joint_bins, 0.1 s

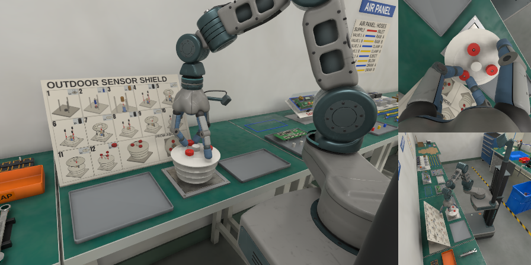R joints 26 -71 16 110 0 54 -56, 464 184 111, 0 0 -100, -20 98 0, 15, tips 0 -18 156, 97 0 156, 0 16 157, -98 0 156. Torso joints 538. Base. Camera -136 396 411, 85 -34 -40, -35 -94 5

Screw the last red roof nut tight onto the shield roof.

128 128 128 128 129 128 131 1 128 128 128 128 128 128 128 128 128 128 128 128 128 128 128 128
